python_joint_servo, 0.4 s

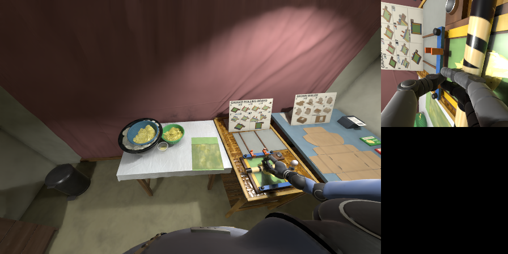R joints 45 88 -116 112 37 -20 -103, 514 -638 86, 81 -1 -59, -59 0 -81, 0, tips 0 -10 174, 15 1 175, -15 1 175. Torso joints 872. Base. Camera 131 -21 936, 69 -11 -72, -16 -99 0
arm.servo_j([0.794, 1.541, -2.030, 1.948, 0.646, -0.347, -1.800])
arm.gripper.move(0.000)
arm.move_thumb(0.000, -0.010, 0.174)
arm.move_index(0.015, 0.001, 0.175)
arm.move_middle(-0.015, 0.001, 0.175)
torso.move(0.872)
base.move(0.000, 0.000, 0.000)

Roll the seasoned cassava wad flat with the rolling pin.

arm.servo_j([0.768, 1.473, -2.029, 1.878, 0.768, -0.333, -1.812])
arm.move_thumb(0.000, -0.011, 0.175)
arm.move_index(0.015, 0.007, 0.177)
arm.move_middle(-0.015, 0.010, 0.177)
base.move(0.000, 0.000, -0.001)
